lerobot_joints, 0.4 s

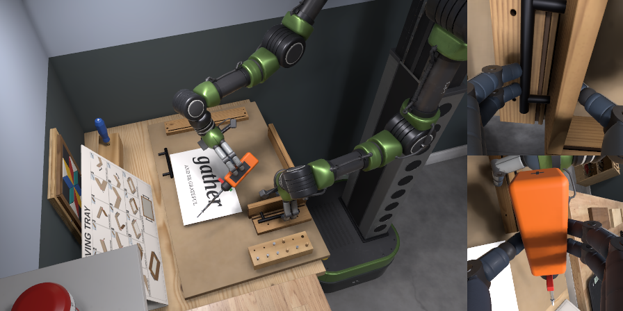R joints -21 38 52 18 -107 -79, 548 118 1041, -40 74 -54, 11 62 78, 35, tips 0 -26 145, 12 26 146, -12 26 146. L joints 8 -6 98 40 -96 86, 424 201 900, 1 1 -100, 2 -100 -1, 45, tips 0 30 145, 12 -31 145, -12 -32 146. Torso joints 784. Base. Camera 734 798 1951, -16 -62 -77, -96 28 -3
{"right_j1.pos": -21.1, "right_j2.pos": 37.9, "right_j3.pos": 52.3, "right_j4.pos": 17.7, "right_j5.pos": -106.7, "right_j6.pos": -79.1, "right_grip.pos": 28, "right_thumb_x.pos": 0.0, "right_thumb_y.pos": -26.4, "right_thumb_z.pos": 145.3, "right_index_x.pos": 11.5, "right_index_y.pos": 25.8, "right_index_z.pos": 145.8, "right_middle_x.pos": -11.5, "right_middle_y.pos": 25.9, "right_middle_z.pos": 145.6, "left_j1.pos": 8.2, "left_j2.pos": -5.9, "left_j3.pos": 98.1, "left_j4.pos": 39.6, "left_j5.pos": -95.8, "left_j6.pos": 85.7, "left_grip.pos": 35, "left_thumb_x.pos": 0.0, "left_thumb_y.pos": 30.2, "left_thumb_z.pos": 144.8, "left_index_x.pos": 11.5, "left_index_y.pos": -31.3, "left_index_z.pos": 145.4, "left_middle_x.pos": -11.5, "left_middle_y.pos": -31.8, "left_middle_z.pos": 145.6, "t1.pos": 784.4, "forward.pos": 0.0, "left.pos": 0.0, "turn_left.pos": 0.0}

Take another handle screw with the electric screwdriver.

{"right_j1.pos": -22.1, "right_j2.pos": 33.0, "right_j3.pos": 62.0, "right_j4.pos": 5.6, "right_j5.pos": -105.0, "right_j6.pos": -95.3, "right_grip.pos": 16, "right_thumb_x.pos": 0.0, "right_thumb_y.pos": 10.1, "right_thumb_z.pos": 129.0, "right_index_x.pos": 11.5, "right_index_y.pos": -5.7, "right_index_z.pos": 132.5, "right_middle_x.pos": -11.5, "right_middle_y.pos": -5.5, "right_middle_z.pos": 132.3, "left_j1.pos": 8.4, "left_j2.pos": -5.9, "left_j3.pos": 97.1, "left_j4.pos": 39.9, "left_j5.pos": -95.4, "left_j6.pos": 85.1, "left_grip.pos": 24, "left_thumb_x.pos": 0.0, "left_thumb_y.pos": 3.6, "left_thumb_z.pos": 136.4, "left_index_x.pos": 11.5, "left_index_y.pos": -6.1, "left_index_z.pos": 137.9, "left_middle_x.pos": -11.5, "left_middle_y.pos": -6.0, "left_middle_z.pos": 138.6, "t1.pos": 784.0, "forward.pos": -0.1, "left.pos": -0.1, "turn_left.pos": 0.0}
